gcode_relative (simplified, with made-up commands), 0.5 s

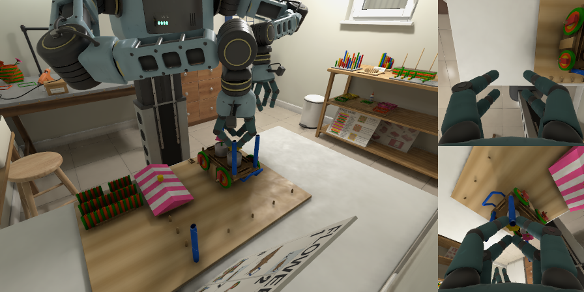R 470 -43 174, -18 20 -96, -72 -70 -1, 8, tips 19 -10 131, 19 14 131, -19 8 131, -19 -5 131. L 325 200 161, 17 -1 -99, -1 -100 1, 38, tips 19 27 131, 19 -27 131, -19 -27 131, -19 27 131. Base. Camera 829 -360 429, -69 51 -51, 59 80 0

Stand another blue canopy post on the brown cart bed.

T1 G91 G1 X0.1 Y-0.1 Z-2.8 A0.0 B0.0 C0.0 S0.0
T1 M100 (thumb) 0.0 -1.0 0.8
T1 M100 (index) 0.0 1.4 0.5
T1 M100 (middle) 0.0 1.0 0.5
T1 M100 (ring) 0.0 -1.8 1.0
